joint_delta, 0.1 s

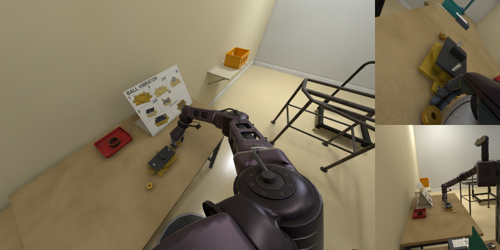R joints 54 45 -75 60 113 -70 -100, 479 -231 16, 0 0 -100, -18 98 0, 34, tips 13 16 104, 20 63 105, 5 64 106, -9 34 55, -18 33 50. Torso joints 770. Base. Head -34 49. Camera 116 -47 639, 54 -37 -75, -56 -83 0

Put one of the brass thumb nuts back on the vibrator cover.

R500501500501499501500494t500504501i500495500m500494500r500500499l500500500 B500500500 E501500
